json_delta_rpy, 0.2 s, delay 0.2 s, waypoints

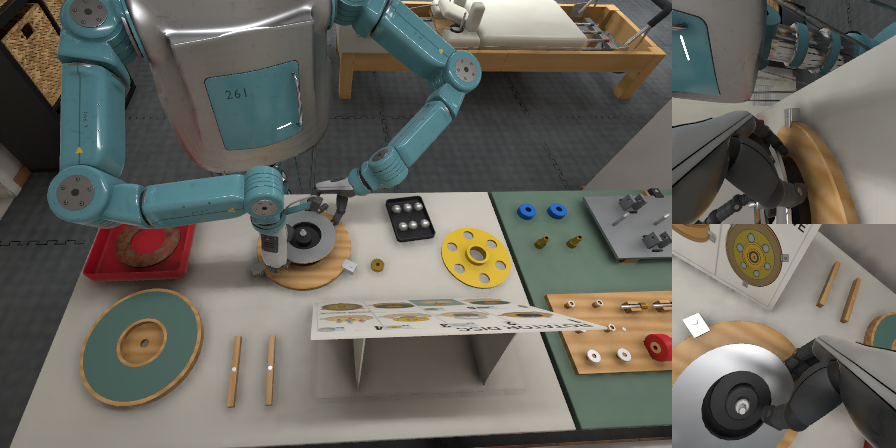R 395 -40 62, -47 33 -82, 66 -48 -58, 41, tips 15 18 124, 21 74 126, 4 75 126. L 338 60 34, 33 -52 -78, 82 57 -3, 29, tips 15 -16 124, 15 -77 126, 6 -43 74. Base. Camera 789 -115 736, -50 25 -83, 40 92 3

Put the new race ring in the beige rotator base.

{"right": {"position": {"x": 3.2, "y": -3.4, "z": -1.5}, "rotation": {"roll": -0.1, "pitch": -0.3, "yaw": 0.3}, "grip": 0.40, "thumb": {"thumb_x": 0.3, "thumb_y": 0.2, "thumb_z": 0.0}, "index": {"index_x": 0.0, "index_y": -3.2, "index_z": -0.8}, "middle": {"middle_x": 0.0, "middle_y": 0.6, "middle_z": -0.3}}, "left": {"position": {"x": -6.9, "y": 9.6, "z": -4.2}, "rotation": {"roll": 0.0, "pitch": -0.1, "yaw": 0.1}, "grip": 0.29, "thumb": {"thumb_x": -2.4, "thumb_y": -1.4, "thumb_z": 0.0}, "index": {"index_x": -0.2, "index_y": 0.0, "index_z": -0.4}, "middle": {"middle_x": -0.1, "middle_y": -0.4, "middle_z": 0.0}}, "base": {"forward": -0.1, "left": 0.6, "turn_left": 0.0}}
